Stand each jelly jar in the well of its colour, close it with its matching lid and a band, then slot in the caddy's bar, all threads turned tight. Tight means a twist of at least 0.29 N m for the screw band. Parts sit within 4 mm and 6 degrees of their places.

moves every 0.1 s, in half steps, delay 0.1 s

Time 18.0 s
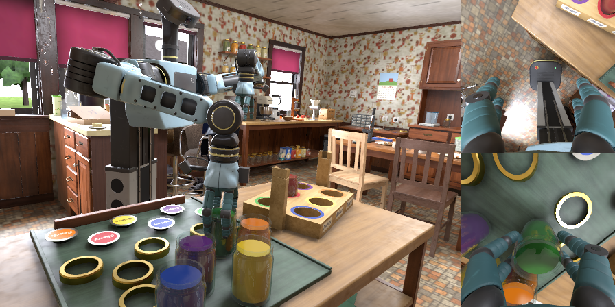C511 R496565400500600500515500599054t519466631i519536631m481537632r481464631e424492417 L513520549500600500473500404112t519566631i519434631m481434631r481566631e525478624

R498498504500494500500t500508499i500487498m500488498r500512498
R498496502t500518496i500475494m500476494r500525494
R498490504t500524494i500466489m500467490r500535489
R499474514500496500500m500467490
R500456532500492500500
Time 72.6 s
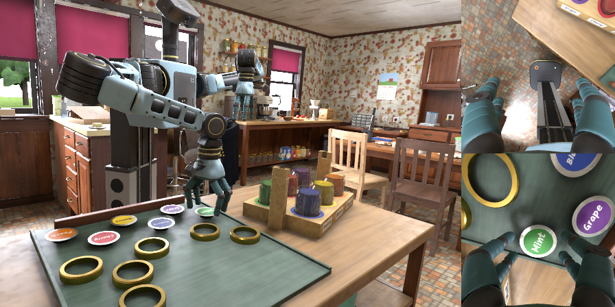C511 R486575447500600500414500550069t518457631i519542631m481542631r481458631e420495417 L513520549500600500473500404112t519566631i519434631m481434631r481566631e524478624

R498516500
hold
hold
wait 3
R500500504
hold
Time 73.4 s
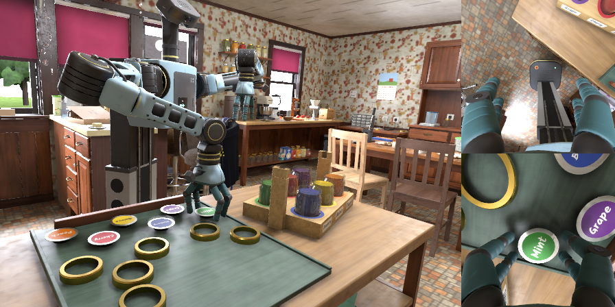C511 R486578447500600500414500551069t518457631i519542631m481542631r481458631e421495417 L513520549500600500473500404112t519566631i519434631m481434631r481566631e524478624

hold
hold
R498498502500498500500t500507500i500494500m500494500r500506500
R498498502500496500500t500502500i500498500m500498500r500502500
R498498502500494500500t500502500i500498500m500498500r500502500
R498498502500494500500t500505500i500495500m500495500r500505500
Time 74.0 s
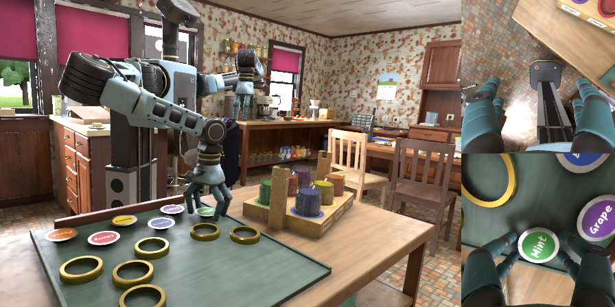C511 R486578447500600500413500549062t518461631i519540631m481539631r481461631e422495417 L513520549500600500473500404112t519566631i519434631m481434631r481566631e524478624

R498498502500494500500
R498498502500494500500t500505500i500495500r500505500
R500498502500492500500t500505500i500495500m500495500r500505500
R500494500500490500500t500501500i500498500m500498500r500502500
R498476500
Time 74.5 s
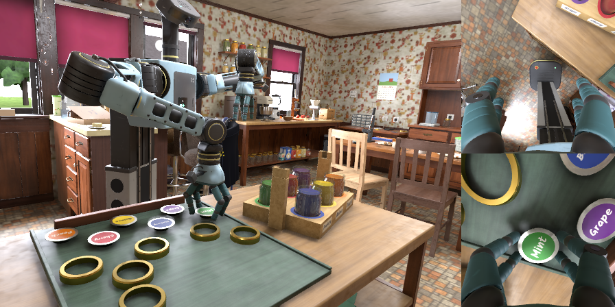C511 R487578447500600500411500545052t518467631i519534631m481535631r481466631e422495417 L513520549500600500473500404112t519566631i519434631m481434631r481566631e524478624

R498450502
R498416502
R500392502
R502384502498498500500
R506392506
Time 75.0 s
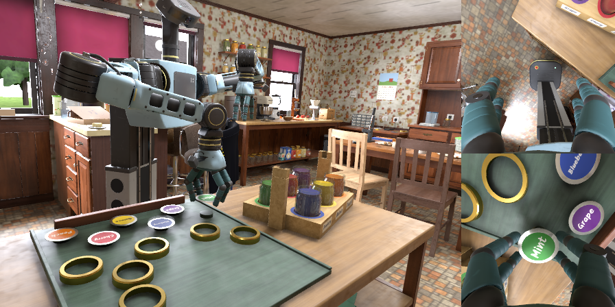C511 R487563447500600500410500543052t518466631i519534631m481535631r481466631e417494418 L513520549500600500473500404112t519566631i519434631m481434631r481566631e524478624

R523418508500492500500
R545444515500482500500
R578468522500470502500e594464493
R604480528500462502500e624454499
R621488533500456500500
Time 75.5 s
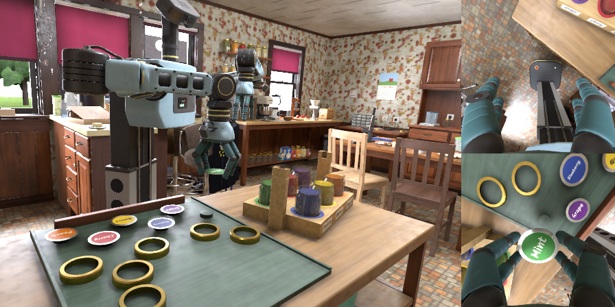C511 R496549449500600500405500531052t518466631i519534631m481535631r481466631e430488417 L513520549500600500473500404112t519566631i519434631m481434631r481566631e524478624

R627494536500454498500
R627502536500454498500
R623508535500456498500
R603516530500462498500
R576522522500470496500
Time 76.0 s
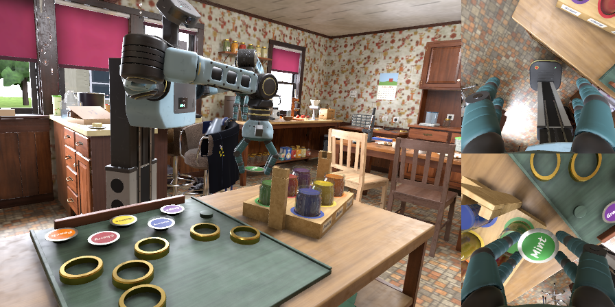C511 R523549456499600500400499499052t518466631i519534631m481535631r481466631e458483423 L513520550500600500473500404112t519566631i519434631m481434631r481566631e524478624

R543516515
R519510507
hold
R498500500
hold
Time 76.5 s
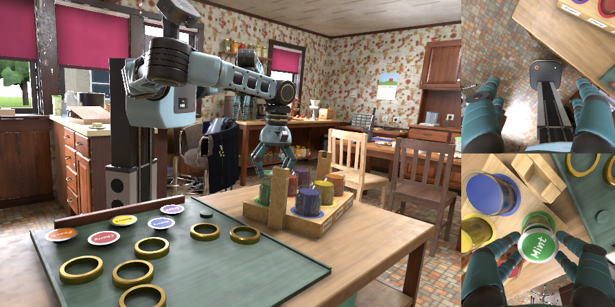C511 R531551458500600500401500488052t518466631i519534631m481535631r481466631e463484425 L513520550500600500473500404112t519566631i519434631m481434631r481566631e524478624

R498500500
R498508500
R498516498
R498520500
R498520500
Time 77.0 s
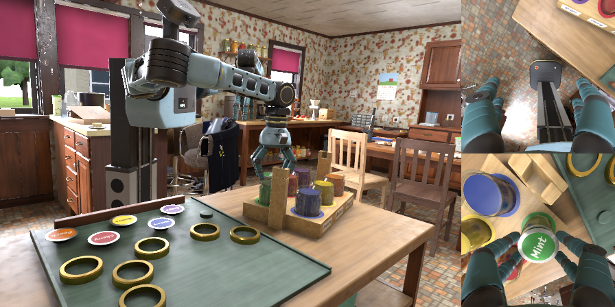C511 R531554458500600500401500489052t518466631i519534631m481535631r481466631e463485425 L513520550500600500473500404112t519566631i519434631m481434631r481566631e524478624

R498516502
R498512500
hold
hold
hold
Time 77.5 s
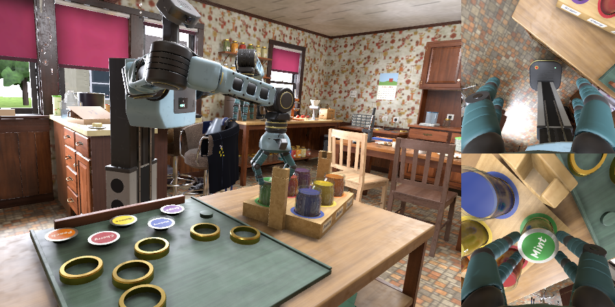C511 R531556458500600500401500489052t518466631i519534631m481535631r481466631e463486425 L513520550500600500473500404112t519566631i519434631m481434631r481566631e524478624

R496500502
R498502502
R498498502t500499500i500501500m500501500r500499500
R496490500500498500500t500496500i500504500m500504500r500496500
R486474495500494500500t500494500i500506500m500506500r500494500
R471460484500490500500t500491500i500509500m500509500r500490500e469482486
